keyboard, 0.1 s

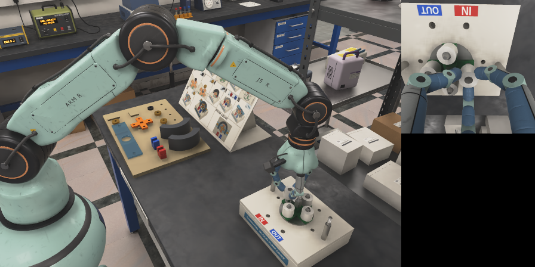R 215 574 558, -1 100 0, -1 0 100, 21, tips 0 -19 145, 17 9 146, -15 9 145. Base. Camera 691, -2 58 82, 100 3 0

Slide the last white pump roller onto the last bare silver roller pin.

> f3 x15
